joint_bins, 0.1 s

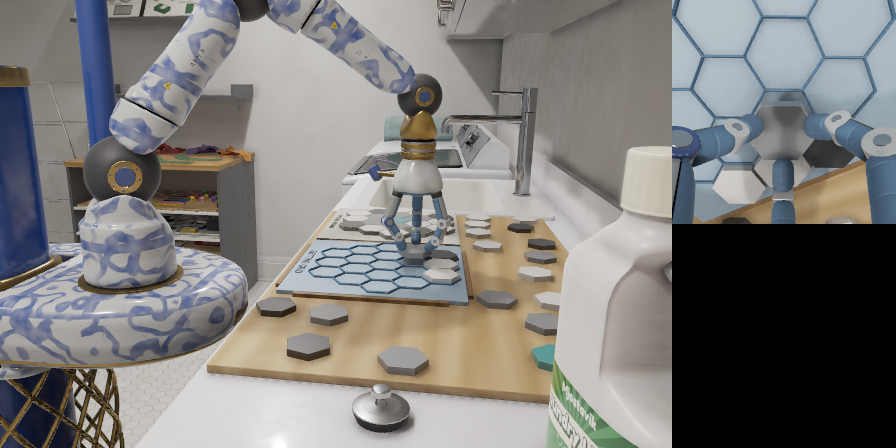R joints -34 30 -15 98 10 53 -16, 504 182 59, 1 0 -100, 86 51 1, 36, tips 0 -27 146, 23 13 146, -23 13 146. Torso joints 586. Base. Camera 526 -784 328, -16 96 -24, 99 17 0

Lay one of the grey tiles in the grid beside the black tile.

128 129 128 127 128 130 128 40 128 128 128 128 128 128 128 128 128 128 128 128 128
